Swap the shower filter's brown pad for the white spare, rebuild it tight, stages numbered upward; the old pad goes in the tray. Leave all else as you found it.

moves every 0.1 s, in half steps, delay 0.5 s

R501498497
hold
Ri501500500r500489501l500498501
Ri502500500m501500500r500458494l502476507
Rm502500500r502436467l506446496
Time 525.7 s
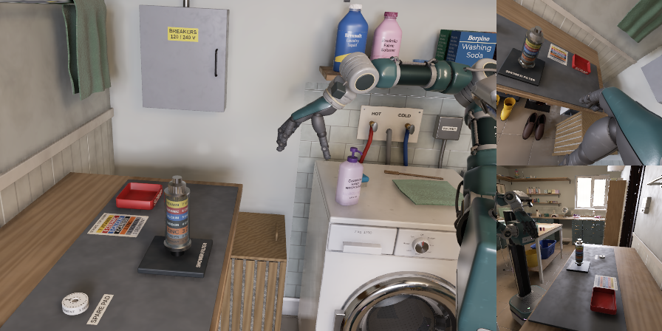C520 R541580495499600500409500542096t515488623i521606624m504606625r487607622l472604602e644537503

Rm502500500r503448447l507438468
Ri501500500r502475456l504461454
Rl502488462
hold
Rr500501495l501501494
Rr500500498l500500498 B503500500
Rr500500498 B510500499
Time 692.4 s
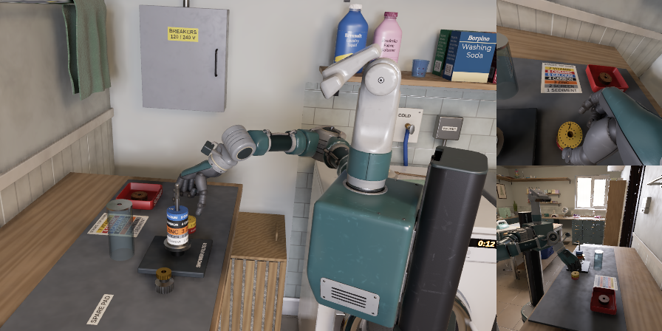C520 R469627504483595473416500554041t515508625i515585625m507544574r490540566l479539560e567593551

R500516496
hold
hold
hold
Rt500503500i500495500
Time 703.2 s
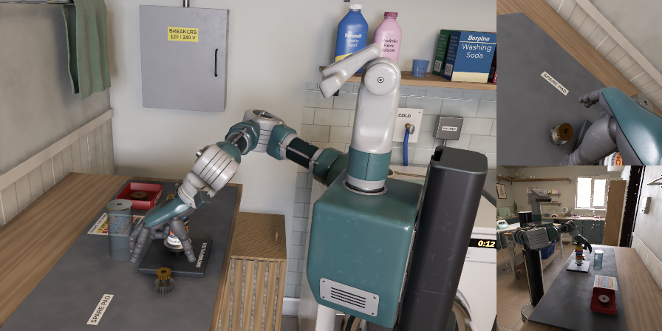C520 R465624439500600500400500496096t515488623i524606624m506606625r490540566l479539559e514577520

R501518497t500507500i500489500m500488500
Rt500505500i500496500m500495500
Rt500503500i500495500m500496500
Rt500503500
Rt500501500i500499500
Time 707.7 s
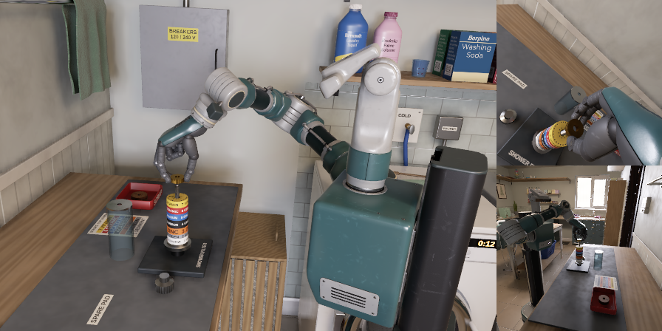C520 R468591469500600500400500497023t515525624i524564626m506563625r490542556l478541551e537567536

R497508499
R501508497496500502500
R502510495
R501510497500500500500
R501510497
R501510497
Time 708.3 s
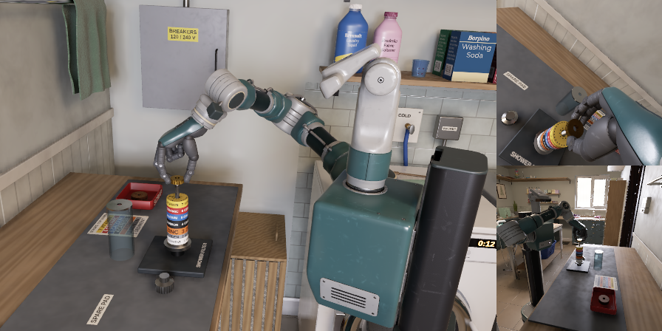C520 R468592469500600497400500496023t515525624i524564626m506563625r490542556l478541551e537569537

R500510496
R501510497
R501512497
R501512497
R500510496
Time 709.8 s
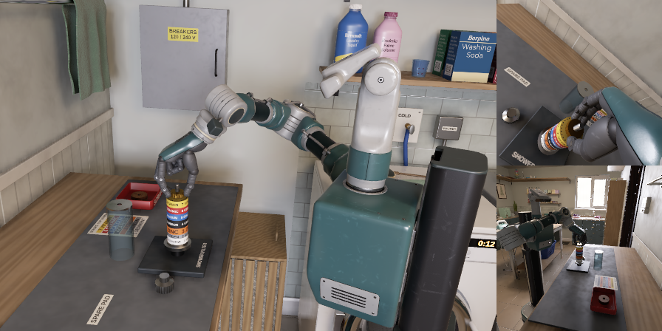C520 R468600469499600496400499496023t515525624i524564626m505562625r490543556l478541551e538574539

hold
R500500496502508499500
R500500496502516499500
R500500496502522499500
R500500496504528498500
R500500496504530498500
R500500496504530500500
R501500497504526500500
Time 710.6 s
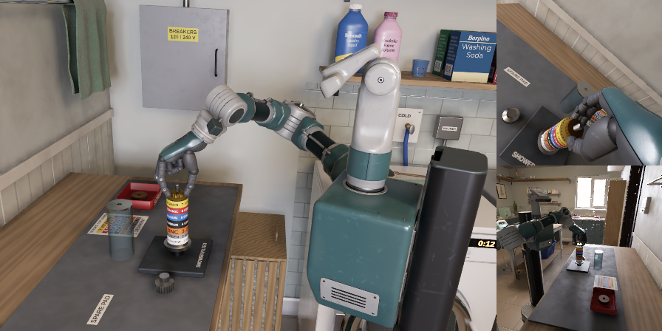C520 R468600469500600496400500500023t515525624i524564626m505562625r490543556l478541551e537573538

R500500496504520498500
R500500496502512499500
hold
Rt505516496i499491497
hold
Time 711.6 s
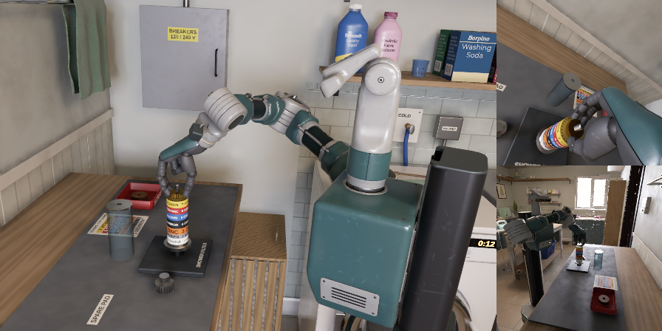C520 R468600469500600500405500531023t514525624i524563626m505562625r490543556l478541551e532567533

Rt500498500i500503500m500502500
Rt500495500i500507500m500508500r500499501l500499501
Rt501490500i500512500m500513500r500499502l500499504
Rt501486500i500516500m501517500r500498506l500499503
Rt501486500i500516500m501516500r500499504l501499506
Rt501492500
Rr500498503
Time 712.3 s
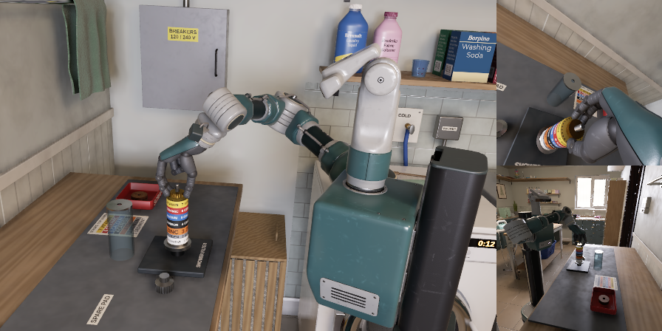C520 R468600469500600500405500531029t514522624i524567626m505565625r490543556l478541551e532567533

Ri500501500r500498503l500500502
Rr500499503
R497500499
R486498504r500501502
R475498508
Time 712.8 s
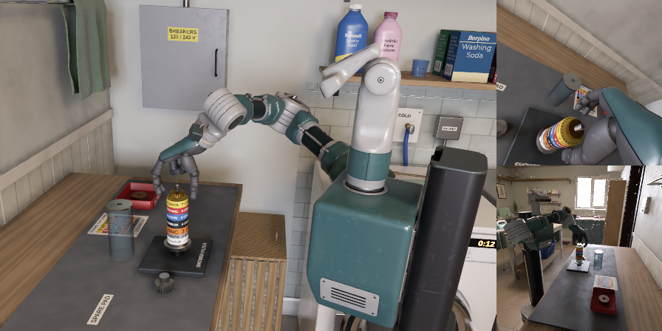C520 R468600469500600500405500531066t515506624i524587626m506587625r490541561l479540558e532567533

R472496510
R474496506
R481498495t500501500
R480498484500500500500t500506501
R476498484t501509501
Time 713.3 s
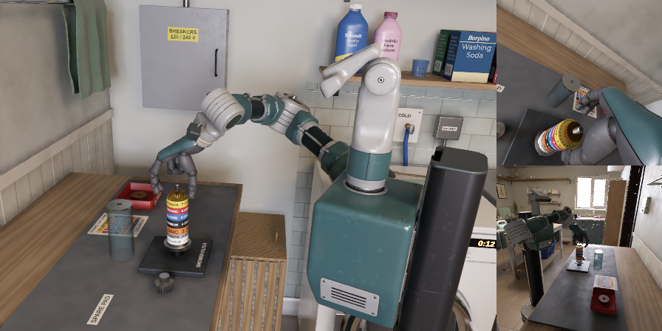C520 R466599470500600500405500531067t515506624i524587626m506587625r490540565l479540559e531567533

R471500488t502511501
R470500500t501515501e492496492
R472500512t498517501
R481498521t495516500
R491500525
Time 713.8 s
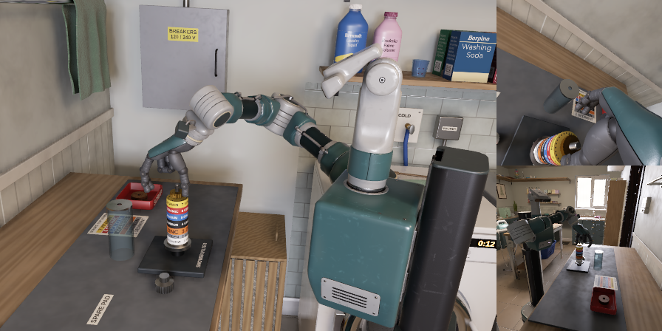C520 R461599469500600500405500531075t513497624i524587626m506587625r490540566l479540559e529568531

R501500523t496500499
R508500518t499494500
R514498514t500492500
R520498511
R526500504t501496500
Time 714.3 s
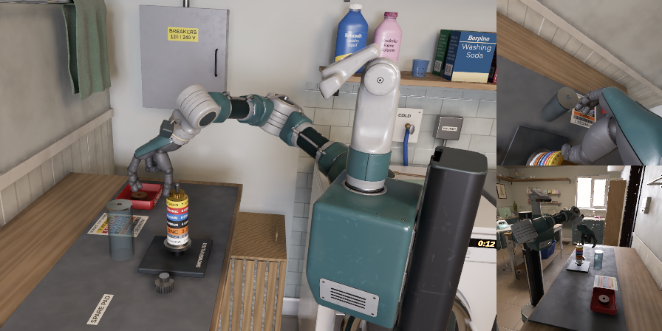C520 R454599472500600500405500531058t515514624i524587626m506587625r490540566l479540559e527568530

R529500497t500495500
R526500485t501494500
R520500476t502493500
R514500470t503493500
R506498467t505494500
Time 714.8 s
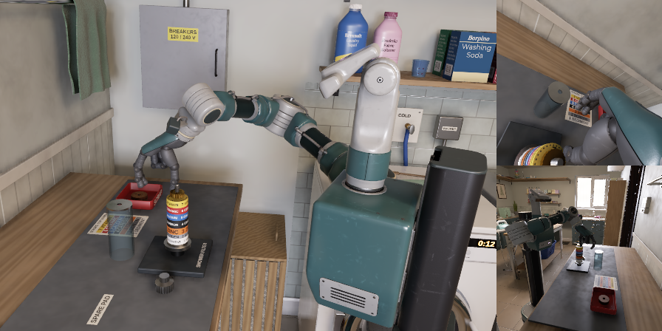C520 R456599477500600500405500531062t515510624i524587626m506587625r490540566l479540559e531569533

R495498467t507497500
R484500472t508501501
R476500480t508504501
R471500488t507507501
R470500500t503510501
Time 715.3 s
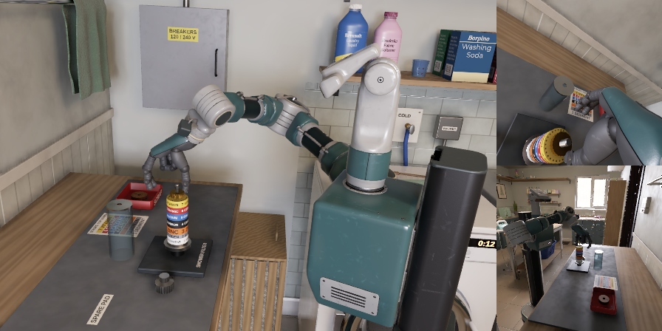C520 R462599474500600500405500531069t510504624i524587626m506587625r490540566l479540559e532569534

R473500509t500512501
R482500518t497512500e506498504
R490500524t494510500e510500509
R497498525t492506500
R506500524t491502500
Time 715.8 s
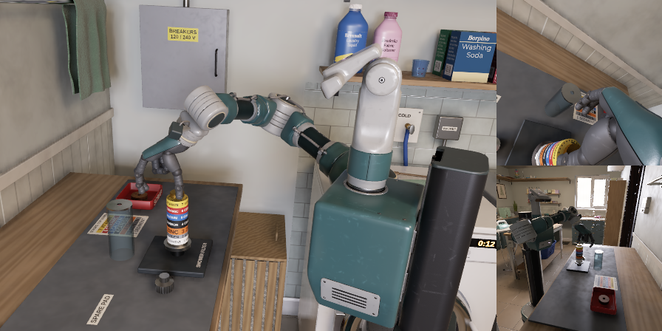C520 R458599468500600500405500531075t520498624i524587626m506587625r490540566l479540559e527568529

R515500520t493500500
R521498513t498495500
R525498503t500495500
R526498494t501495500
R522500486
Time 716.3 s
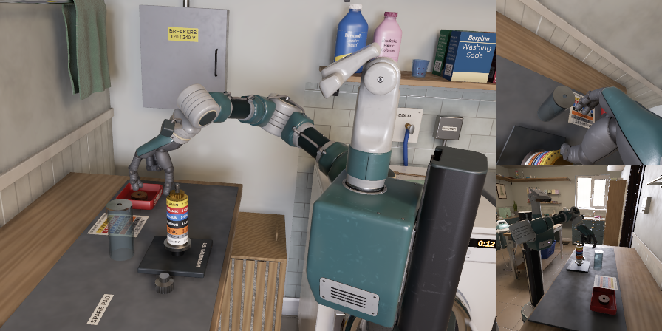C520 R454599474500600500405500531061t518512625i524587626m506587625r490540566l479540559e528568530

R519500479t503496500
R514500470t503495500
R506500467t505495500
R495500467t507496500
R484498472t509500501
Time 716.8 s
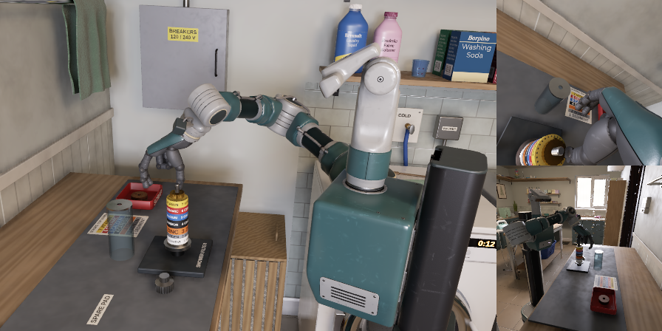C520 R460599476500600500405500531063t512510624i524587626m506587625r490540566l479540559e532569534

R476498480t510504501
R471500488t508508501
R470502500t504511501
R473500509t500512500
R482500518t497511500
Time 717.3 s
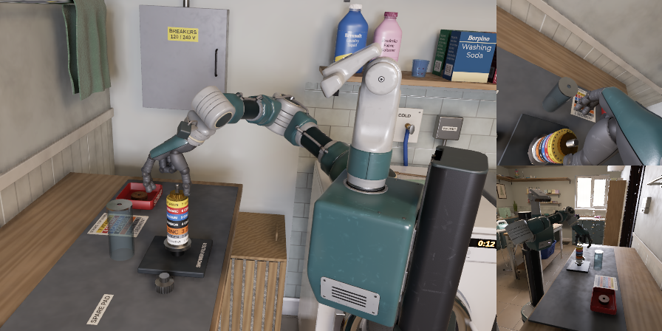C520 R461600470500600500405500530074t512498624i524587626m506587625r490540566l479540559e529568531

R488500522t494508500
R497500525t492505500e516500513
R506500526t491502500
R515498520t495499500
R520500511t498496500
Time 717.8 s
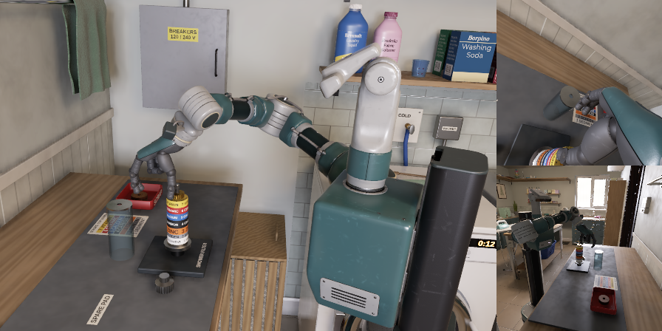C520 R455600469500600500405500531066t523506624i524587626m506587625r490540566l479540559e526568529

R524500501t500495500
R526500496
R524498486t502495500
R521498478t503494500
R512498471t503493500
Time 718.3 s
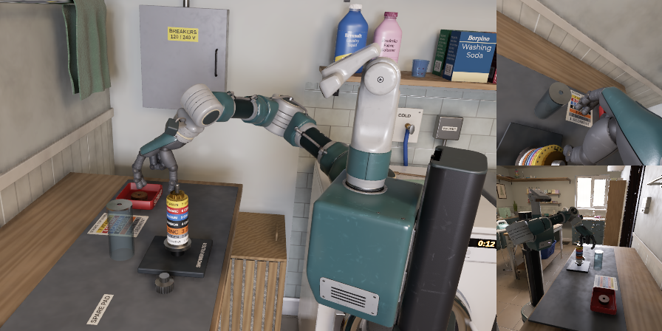C520 R456600476500600500405500531061t515511624i524587626m506587625r490540566l479540559e530569532

R505498470t505494500
R501498476t507496501
Rt509500501
Rt508504501
R498500496t507506501
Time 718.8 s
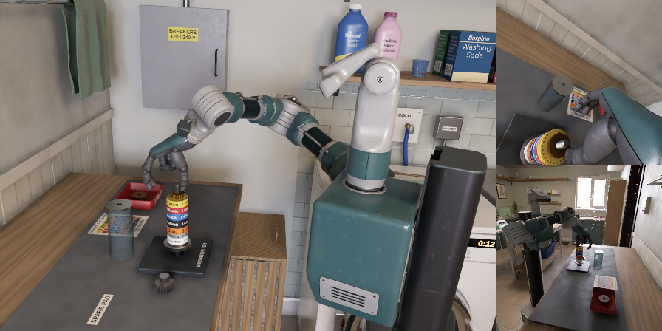C520 R462600474500600500405500531066t510506624i524587626m506587625r490540566l479540559e532568534

Rt505508501
Rt504509501
Rt503510500
Rt503511500
Rt503512500
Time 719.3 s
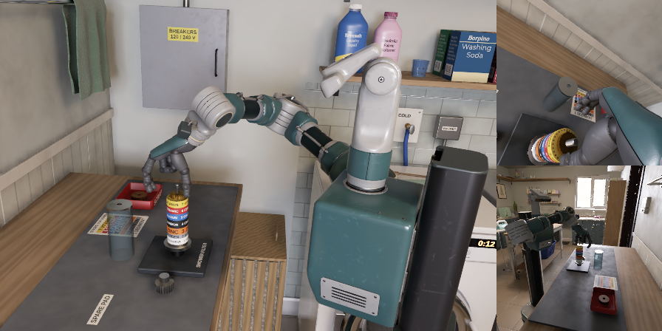C520 R462600472500600500405500531073t515499624i524587626m506587625r490540566l479540559e531568532

R495498493t503513500
R488498486500498500500t502513500
R481498480500496500500t502514500
R473500481501494502500t502515500
R469500489501494502500t501516500
R470500502500494500500t497516500
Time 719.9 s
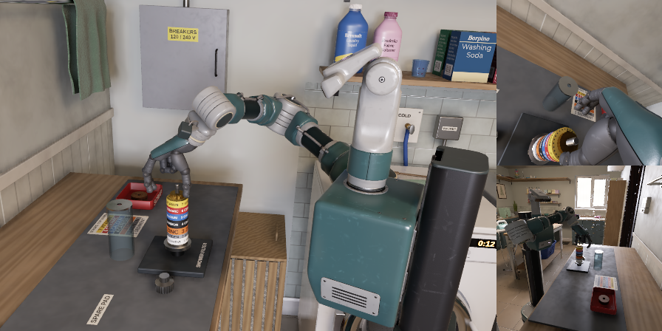C520 R462600471500600500405500531072t516501624i524587626m506587625r490540566l479540559e531568532

R475498508500494500500t495511500
R482498514501494502500t494502500
R488498514501494502500t497495501
R496498517500494500500t498490500
R502500516500494500500t500491500
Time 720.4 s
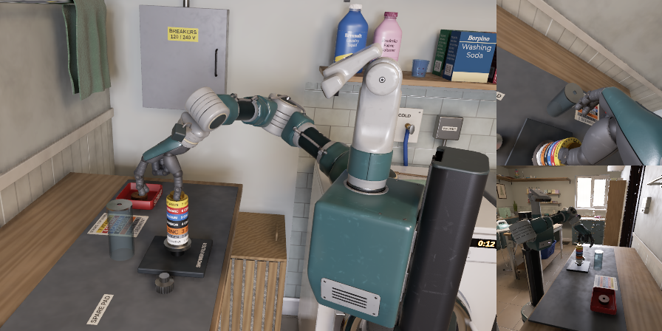C520 R458600467500600500404500527065t521508624i524587626m506587625r490540566l479540559e527568530

R511500515500494500500t500493500
R518500512500494500500
R524500505500492500500t499494500e524500516
R527500497500492500500t499492500
R527500487500492500500
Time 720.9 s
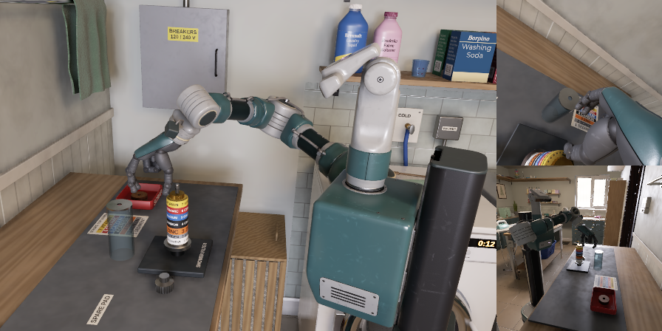C520 R454600472501600500402500521061t515511625i524587626m506587625r490540566l479540559e528571532

R524500479500494500500t501491499
R516500472500494500500t502492499
R510498468500494500500t504494499
R501498465500494500500
R492498466500494500500t507501501
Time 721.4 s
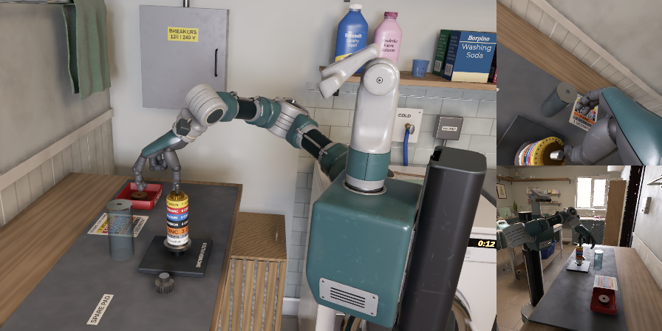C520 R457600475500600500401500516062t514511625i524587626m506587625r490540566l479540559e533571535

R484498472500494500500t507504501
R476498478500494500500t509507501
R470500484498494501500t508511501
R469500487499494503500t507515501
R484502476501496502500t501516500
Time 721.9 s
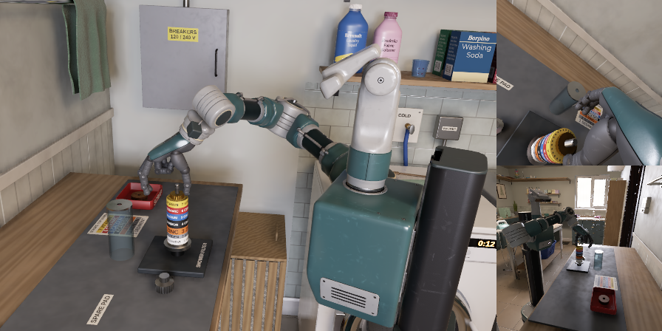C520 R461600470500600500400500510073t511500623i524587626m506587625r490540566l479540559e532571534

R509500464500494500500t497512500
R543498467500494500500t496503500
R561498490501494502500t495497500
R561498531501494502500t496495500e552508541
R545498555500494500500t498496500e563512547
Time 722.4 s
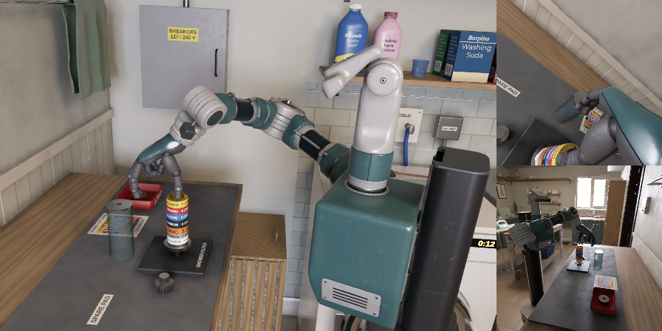C520 R455600465500600500400500503068t521505624i524587626m506587625r490540566l479540559e527571530

R522500543
R507500512
hold
hold
hold
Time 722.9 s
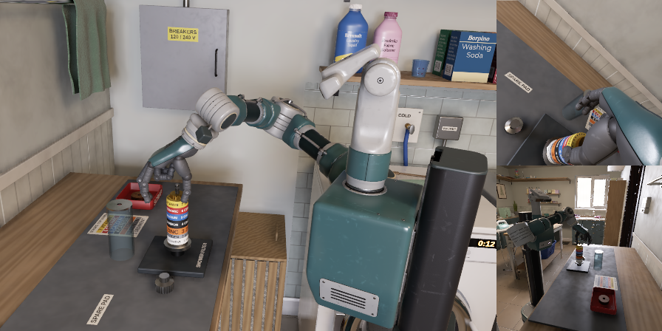C520 R465600463499600501400499498064t516508624i524587626m506587625r490540566l479540559e531571534

hold
R502500499
R502500499
hold
hold
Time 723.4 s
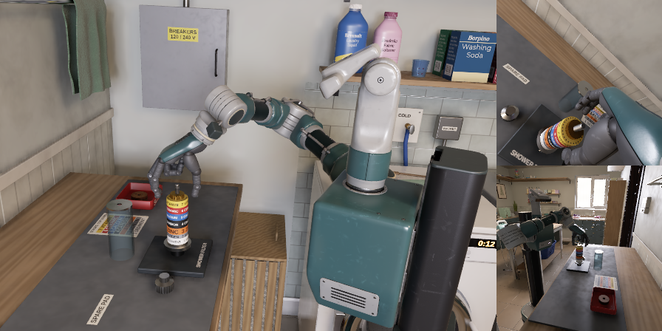C520 R468600468500600500400500497066t515507624i524587626m506587625r490540566l479540559e536572538

Rt500501500i500501500m500499500
R500498496t500506500i500496500m500495500
R502496495i500497500
Rt500505500i500497500m500495500
Rt500504500i500496500m500495500
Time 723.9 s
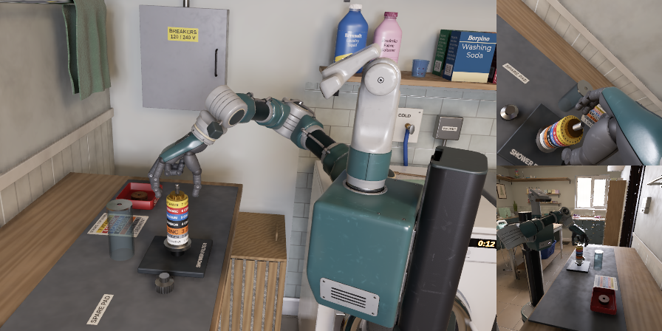C520 R468600469500600500400500497066t515507624i524588626m506587625r490540566l479540559e537572538

R501500497t500504500m500495500
Rt500504500i500496500m500495500
Rt500504500i500495500m500495500
Rt500504500i500495500m500495500
Ri500494500m500495500
Rt500503500i500494500m500495500
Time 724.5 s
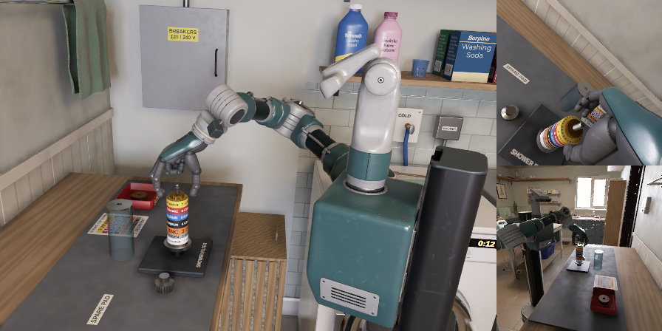C520 R468600469500600500400500497052t515514624i524582626m506579625r490540566l479540559e537572538

Rt500504500i500494500m500495500
R501500497i500494500m500495500
Rt500504500i500494500m500495500
Rt500504500i500493500m500495500
Rt500504500i500493500m500495500
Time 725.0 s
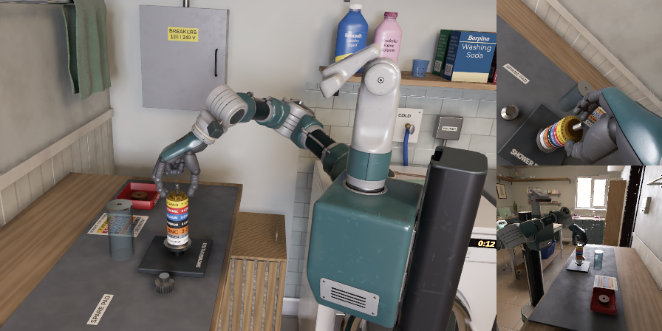C520 R468600469500600500400500497039t515519624i524574626m506572625r490540566l479540559e537572538

R501502497500502500500t500504500i500496500m500500499
R501502497500514500500t500505499i499495499m500497499
R503502497500530500500t501517496i498490497m500492497r500500498l500500498
R503502497502546499500t502527491i497485495m499486495r500500497
R501500497501556497500t503527491i497485495m499485494l501500497
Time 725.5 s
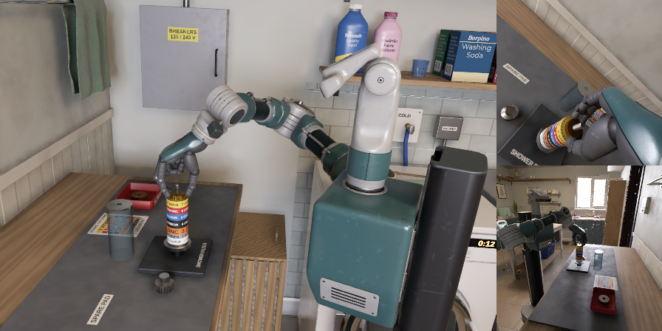C520 R468600469500600500400500497027t515524624i524566626m506566626r490540566l479540559e537572538

R501500497501560497500t505528490i497484494m499484493r500500497
R502500499500560500500t507528490m499483493r500500497l501501498
R503500501500548500500t508528490l500500498e477474471
R504500500502532499500i498487495r500500497l500500498
R504500498500494500500
